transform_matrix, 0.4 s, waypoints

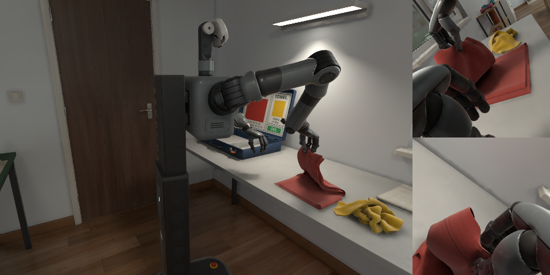R 580 -58 180, 3 1 -100, 100 9 3, 2, tips 16 42 121, 25 60 125, 6 61 125, -13 54 121. L 430 155 134, 5 -29 -96, -54 80 -27, 30, tips 17 -24 124, 26 -70 125, 6 -70 125, -15 -70 121. Base. Camera -305 -986 561, 33 91 -26, 94 -34 0
right matrix: -0.089 0.996 0.031 0.580 0.996 0.089 0.008 -0.058 0.005 0.031 -0.999 0.180; gripper: 0.002; thumb: 0.016 0.042 0.121; index: 0.025 0.060 0.125; middle: 0.006 0.061 0.125; ring: -0.013 0.054 0.121
left matrix: -0.841 -0.538 0.055 0.430 -0.529 0.799 -0.286 0.155 0.110 -0.269 -0.957 0.134; gripper: 0.030; thumb: 0.017 -0.024 0.124; index: 0.026 -0.070 0.125; middle: 0.006 -0.070 0.125; ring: -0.015 -0.070 0.121
base: 0.000 0.000 0.000

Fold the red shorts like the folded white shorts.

right matrix: -0.090 0.995 0.030 0.580 0.996 0.090 0.008 -0.058 0.005 0.030 -1.000 0.181; gripper: 0.000; thumb: 0.020 0.066 0.109; index: 0.023 0.039 0.116; middle: 0.006 0.051 0.120; ring: -0.013 0.053 0.121
left matrix: -0.841 -0.538 0.054 0.429 -0.529 0.799 -0.286 0.155 0.111 -0.269 -0.957 0.134
